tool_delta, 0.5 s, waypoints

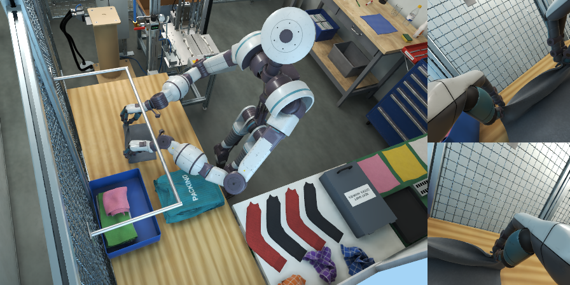R -242 1570 1122, -40 88 -25, -91 -42 -4, 0, tips 19 47 153, 30 60 154, 6 65 155. L -191 1590 911, -42 90 -7, 89 43 14, 0, tips 23 -47 153, 31 -66 156, 6 -62 153. Base. Camera 1669, 16 82 55, 98 -19 0

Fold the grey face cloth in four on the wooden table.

R490448494485497504500t506534485i498481491m501488494 L507545495514502504500t503468486i497525488m501506497 B500500500
